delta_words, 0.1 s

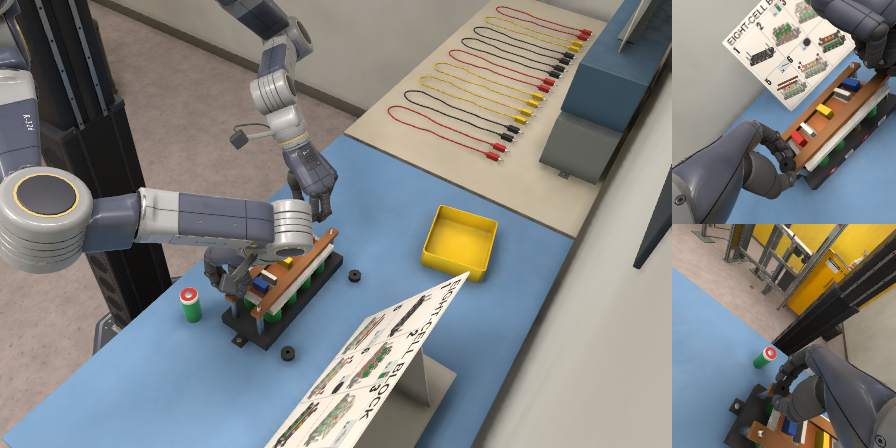R -138 774 565, 1 100 0, -85 0 53, 17, tips 14 31 124, 23 62 125, 6 64 125, -10 43 56, -22 42 51. L -16 774 750, 0 100 -1, -68 0 73, 17, tips 14 -30 124, 24 -62 125, 6 -63 125, -10 -43 56, -22 -42 51. Base. Camera 889, 4 73 68, 100 -5 0

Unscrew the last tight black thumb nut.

R up 1 away 2 ccw 24 tipleft 1 close 15t498513496i499496499m500493497r500500499l501499500 L near 1 ccw 24 close 15t504485496i499506498m500507497r500500500l500500500 B500500500
